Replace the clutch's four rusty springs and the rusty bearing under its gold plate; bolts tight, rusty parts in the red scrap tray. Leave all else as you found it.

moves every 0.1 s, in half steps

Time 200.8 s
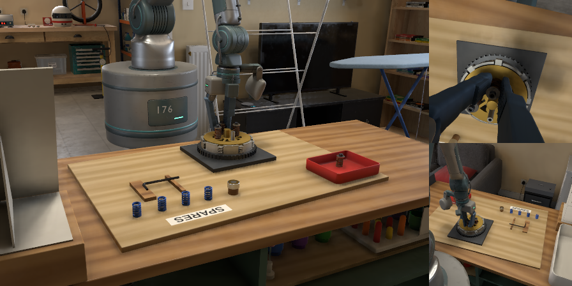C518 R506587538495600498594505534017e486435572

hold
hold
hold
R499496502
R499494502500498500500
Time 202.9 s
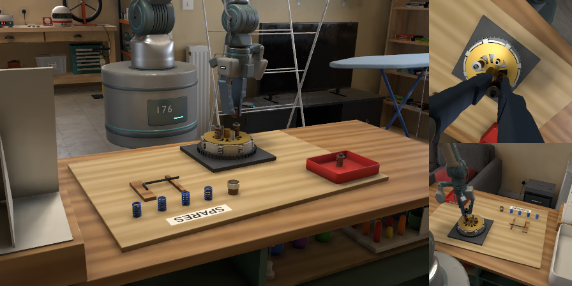C518 R516573534497600496563505577016e483429579

R612500448501434499500
R616506448500432497500
R611516449501432497500
R609526450501434497500
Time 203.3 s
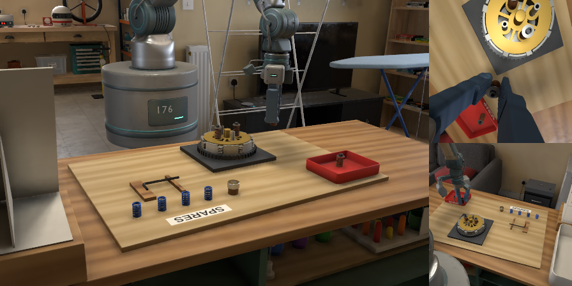C518 R541576522499600498517503599016e495440573

R609532449501434498500
R609534450502432498500
R603532450502434498500
R594530454500440498500
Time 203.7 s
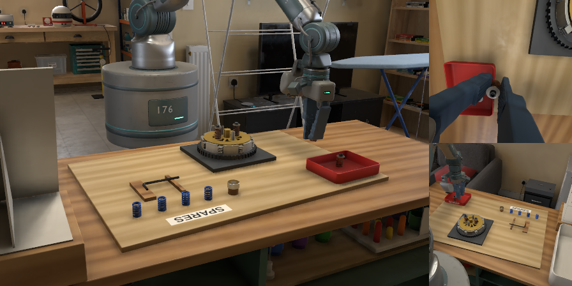C518 R565584511500600500467500595016e508459566

R570522466499456498500
R543512479499472497500
R518502491498486499500
R504500497
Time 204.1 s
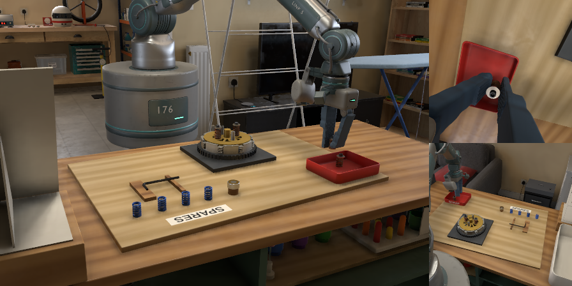C518 R573587507500600500450500587016e514471563

hold
hold
R497518501
R497540501501502498500
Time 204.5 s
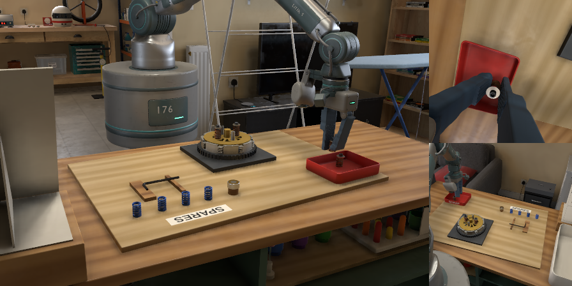C518 R573590507500600500451500587016e515472563

R497552501
R497546501
R498532503
R499518502
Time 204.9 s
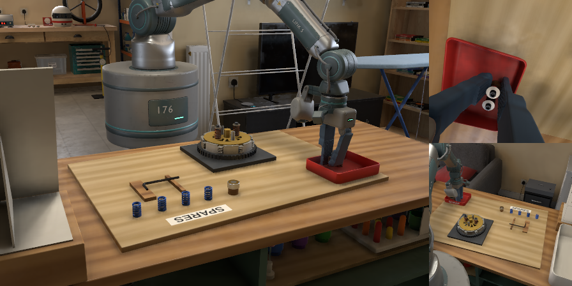C518 R573599507500600500451500587016e516478561

hold
R497500501
hold
R497496501
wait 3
R497494501
